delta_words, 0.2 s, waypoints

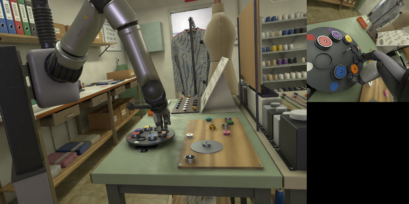R 1 271 779, 0 100 0, 29 0 96, 34, tips 12 16 104, 20 62 105, 5 63 105, -8 35 50. Base. Camera 304, -2 20 98, 99 11 0

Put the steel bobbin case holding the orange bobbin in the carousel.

R right 7 up 12 away 3 cw 1 open 1t500500500i500500500m500500500r500499503 B500500500
